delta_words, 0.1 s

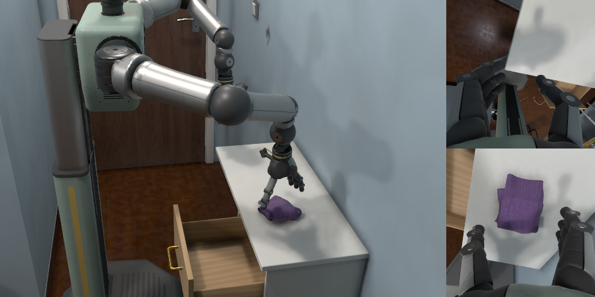R 207 902 1296, 7 100 6, 75 -9 65, 126, tips 0 -76 145, 23 74 147, 0 74 146, -23 74 147. L 42 865 1735, 9 98 -19, 44 -21 -88, 52, tips 0 36 145, 23 -34 146, 0 -34 147, -23 -34 147. Base. Camera 1805, 1 50 87, 100 -3 0

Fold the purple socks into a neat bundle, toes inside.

R left 1 down 3 away 5 tipnear 2 cw 8 tipleft 2t500500500i500500501m500501500r500500500 L right 0 open 1t500501500i500500500m500500499r500500500 B500500500
